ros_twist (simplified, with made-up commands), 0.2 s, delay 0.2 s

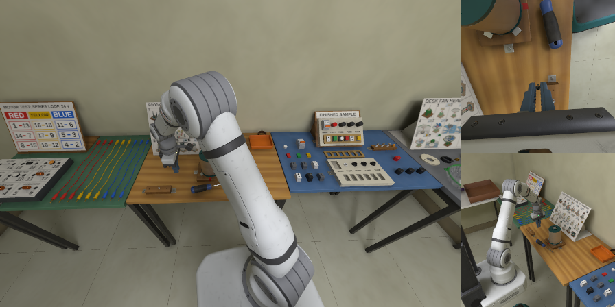R 534 275 118, 0 1 -100, -98 18 0, 8. Base. Camera 3 133 710, 69 -15 -71, -21 -98 0

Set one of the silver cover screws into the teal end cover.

twist: {linear: {x: 0.064, y: -0.162, z: 0.130}, angular: {x: 0.01, y: -0.04, z: 0.00}}
gripper: {position: 0.000}
cmd_vel: {linear: {x: 0.000, y: 0.000}, angular: {z: 0.00}}
